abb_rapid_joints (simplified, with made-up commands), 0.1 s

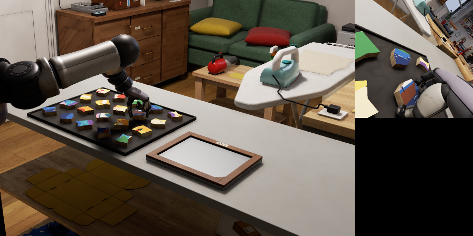R joints 111 44 47 93 -111 -77 120, 547 -285 865, 0 0 -100, 38 -93 0, 28, tips 13 11 105, 13 66 105, 5 38 53, -8 35 47. Torso joints 742. Base. Camera -913 -849 1522, 88 26 -39, 29 -96 3
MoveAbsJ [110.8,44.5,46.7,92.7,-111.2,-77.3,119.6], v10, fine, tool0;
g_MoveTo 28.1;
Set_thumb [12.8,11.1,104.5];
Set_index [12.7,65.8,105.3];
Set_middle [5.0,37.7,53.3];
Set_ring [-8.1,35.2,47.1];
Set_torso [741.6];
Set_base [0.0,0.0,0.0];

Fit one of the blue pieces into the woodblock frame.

MoveAbsJ [111.1,44.6,46.8,92.8,-111.1,-77.5,119.4], v20, fine, tool0;
g_MoveTo 13.1;
Set_thumb [13.1,23.9,102.5];
Set_index [13.9,54.5,103.7];
Set_middle [5.0,37.8,53.2];
Set_ring [-8.1,35.3,47.0];
Set_base [-0.1,0.2,0.0];
